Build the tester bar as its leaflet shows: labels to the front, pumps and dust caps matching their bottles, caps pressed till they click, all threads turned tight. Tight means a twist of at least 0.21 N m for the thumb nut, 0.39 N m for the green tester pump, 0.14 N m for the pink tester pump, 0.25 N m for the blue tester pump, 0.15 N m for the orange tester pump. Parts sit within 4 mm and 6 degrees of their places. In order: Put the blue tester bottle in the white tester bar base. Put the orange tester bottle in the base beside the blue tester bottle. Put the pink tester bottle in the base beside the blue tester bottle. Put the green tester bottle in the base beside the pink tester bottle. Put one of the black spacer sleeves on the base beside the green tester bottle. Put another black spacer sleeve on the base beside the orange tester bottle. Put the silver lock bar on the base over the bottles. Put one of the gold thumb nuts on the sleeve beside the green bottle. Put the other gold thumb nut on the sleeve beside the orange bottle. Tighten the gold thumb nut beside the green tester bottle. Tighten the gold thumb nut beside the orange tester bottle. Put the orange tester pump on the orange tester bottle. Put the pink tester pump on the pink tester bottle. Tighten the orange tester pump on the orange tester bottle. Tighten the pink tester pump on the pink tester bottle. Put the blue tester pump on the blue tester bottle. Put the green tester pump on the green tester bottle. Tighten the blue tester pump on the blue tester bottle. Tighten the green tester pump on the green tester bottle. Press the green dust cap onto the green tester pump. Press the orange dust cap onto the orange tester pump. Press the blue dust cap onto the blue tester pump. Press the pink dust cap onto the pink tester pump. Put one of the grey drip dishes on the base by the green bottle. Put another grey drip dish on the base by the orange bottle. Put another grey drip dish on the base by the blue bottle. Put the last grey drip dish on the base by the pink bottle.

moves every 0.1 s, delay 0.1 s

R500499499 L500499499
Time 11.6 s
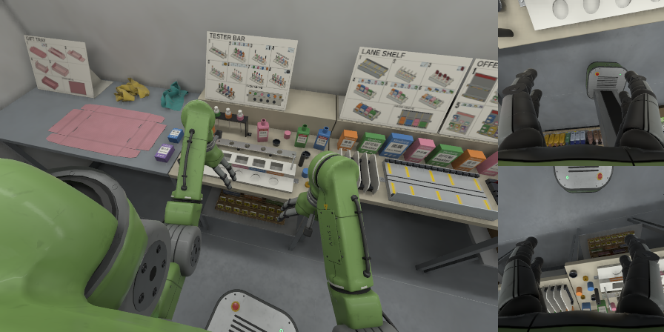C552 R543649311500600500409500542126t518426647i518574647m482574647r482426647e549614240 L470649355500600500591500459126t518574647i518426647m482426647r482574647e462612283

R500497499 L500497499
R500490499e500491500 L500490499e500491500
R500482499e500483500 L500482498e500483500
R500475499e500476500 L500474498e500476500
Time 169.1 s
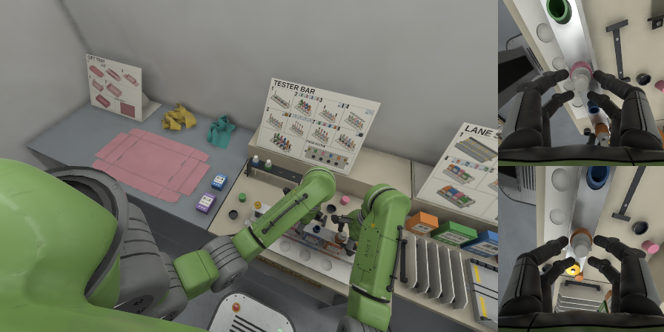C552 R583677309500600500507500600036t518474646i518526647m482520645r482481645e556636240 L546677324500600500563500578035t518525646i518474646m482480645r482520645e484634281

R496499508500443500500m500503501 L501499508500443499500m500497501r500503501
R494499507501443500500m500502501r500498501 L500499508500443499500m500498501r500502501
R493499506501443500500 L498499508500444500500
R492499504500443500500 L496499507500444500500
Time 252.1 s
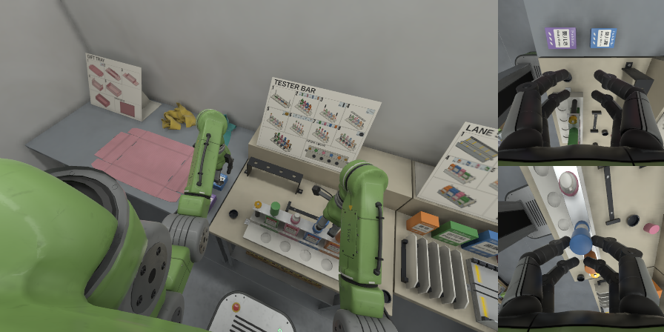C552 R564661315500600500564500577028t518478646i518522646m482511644r482489643e553626244 L475664365500600500545500589037t519527646i518474646m482474646r482526647e464620291

hold
R500506499t500515494i501479492m500489495r500511495
R499513500t500526488i501464482m500475486r500525486e500507499
R499517500t500533483i501456474m500468479r500531479e500507498
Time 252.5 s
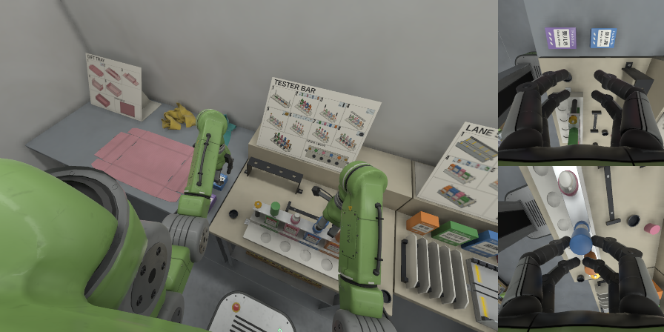C552 R564663315500600500564500577027t518479646i518522646m482507642r482494641e553627244 L475664365500600500545500589037t519527646i518474646m482474646r482526647e464619292

R500516500i501456473m500472481r500527481
R500513499t500533483i501455473m500472481r500528481
R500509499
R500509499
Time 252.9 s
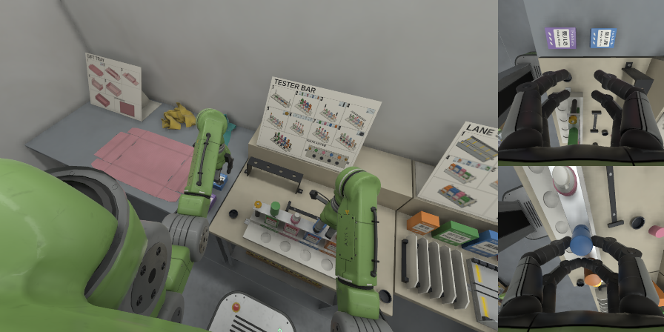C552 R564668315500600500564500577025t518481646i518521646m482505641r482495641e553629243 L475663365500600500545500589037t519527646i518474646m482474646r482526647e464619291

R500507499
R501507498
hold
hold
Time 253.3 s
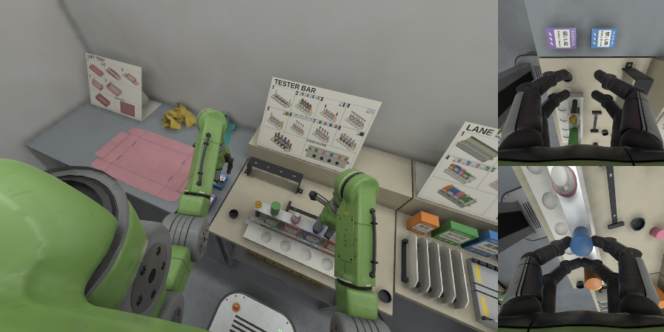C552 R564670316500600501564499577025t518481646i518521646m482505641r482495641e553631243 L475663366500600500545500589037t519527646i518474646m482474646r482526647e465619292

R501505498t500525489i501464482m500478487r500522487
R501504497t500509497i500486496m500492496r500508496
Rt500499500i500500501m500501500r500499500
Rt500499500i500501500
R501504498t500499500i500501500m500501500r500499500
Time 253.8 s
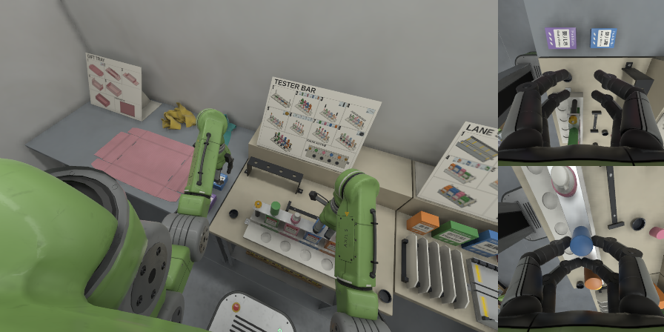C552 R564670316500600501564500577027t518479646i518522646m482506642r482494641e553631243 L475663366500600500545500589037t519527646i518474646m482474646r482526647e464619292

R501499499t500498500i500501500m500501500r500499500
R500487499t500495500i500504500m500507501r500493501
R501475500500498500500t500494500i500505500m500514503r500486503
R508467506500488500500i500504500m500515504r500485504
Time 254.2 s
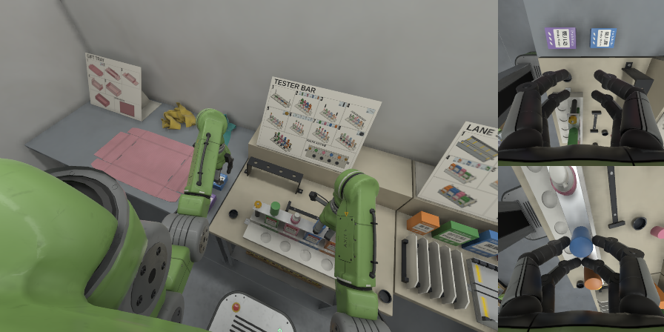C552 R564669315500600500564500577033t518476646i518525646m482509642r482492642e553630243 L475663365500600500545500589037t519527646i518474646m482474646r482526647e464619291

R516468512500477500500t500499500i500501500m500512503r500488503
R523483519500469500500i500498500m500507502r500493502e508471519 Le500501501
R527501523500464499500m500504501r500496501e510482521
R529514525501461500500t500501501r500497501e511493523
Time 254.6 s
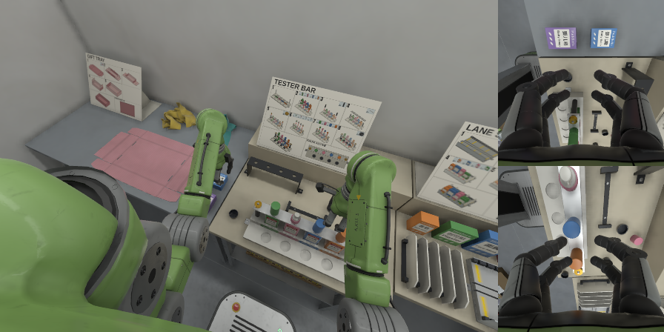C552 R570658320500600500540500592040t518473646i518528646m482524646r482477645e555620249 L475664366500600500545500589037t519527646i518474646m482474646r482526647e464620292

R529520524501460500500e512500523
R528522524501460500500e513498522
R528523523501461499500e513498523
R528523524502461499500m500501500e514500524 Le500496500
